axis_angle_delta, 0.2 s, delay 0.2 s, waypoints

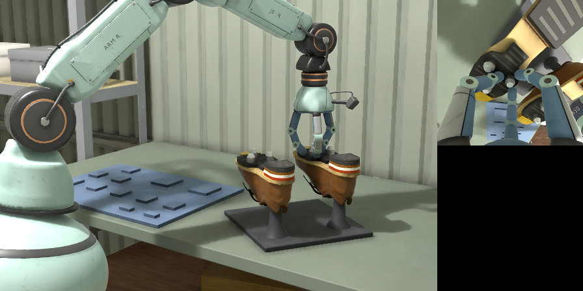R 493 -291 949, 0 0 -100, -93 37 0, 26, tips 0 -21 146, 20 6 146, -16 14 146. Base. Camera -780 -983 1295, 78 59 -23, 60 -80 -1

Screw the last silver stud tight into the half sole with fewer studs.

position: 0.0 0.0 0.0; rotation: -0.68 0.16 0.71 0.2; gripper: 3.5; thumb: 0.0 -0.6 0.1; index: 0.2 0.5 0.1; middle: -0.5 -0.2 0.1
base: 0.0 0.0 0.0
